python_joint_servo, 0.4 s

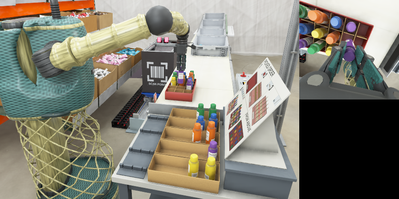R joints 110 9 73 89 -69 -77 90, 719 175 204, 0 0 -100, -27 -96 0, 23. Torso joints 569. Base. Camera 522 -1269 631, -1 91 -41, 100 0 -2
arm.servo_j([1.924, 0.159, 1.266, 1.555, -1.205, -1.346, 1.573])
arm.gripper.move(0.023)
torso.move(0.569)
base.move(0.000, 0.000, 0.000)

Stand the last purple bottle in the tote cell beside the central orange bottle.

arm.servo_j([1.900, 0.141, 1.251, 1.548, -1.227, -1.318, 1.583])
arm.gripper.move(0.000)
